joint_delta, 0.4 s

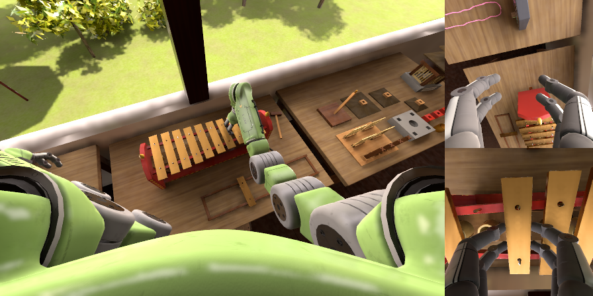R joints -14 26 11 67 133 131 35, 576 -71 205, 0 0 -100, -37 93 0, 37, tips 18 -27 146, 18 26 146, -18 26 146, -18 -27 146. L joints 66 -7 88 37 105 165 -133, 260 600 387, 0 0 -100, 99 15 0, 64, tips 18 40 147, 18 -39 146, -18 -39 146, -18 40 146. Torso joints 817. Base. Head 0 63. Camera 97 2 923, 45 0 -89, 0 -100 0

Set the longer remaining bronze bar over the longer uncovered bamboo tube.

R498480538520452566456506t500497500i500504501m500504501r500497500 L500499501500500500500501t500500500i500500500m500500500r500500500 B500500500
